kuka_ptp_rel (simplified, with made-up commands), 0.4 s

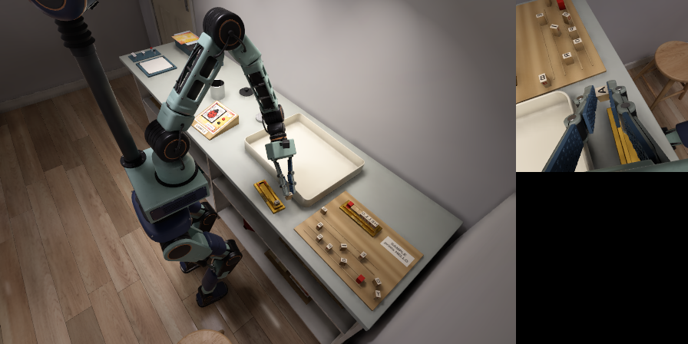R joints -5 34 -13 125 123 -48 137, 358 -234 911, -20 -70 -68, -98 12 16, 19. Torso joints 359. Base. Camera -96 -673 1714, 38 54 -75, 83 -55 3

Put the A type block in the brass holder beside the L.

PTP_REL {A1 -6.07, A2 0.69, A3 3.12, A4 4.90, A5 0.56, A6 -0.57, A7 6.29}
GRIP(11.3)
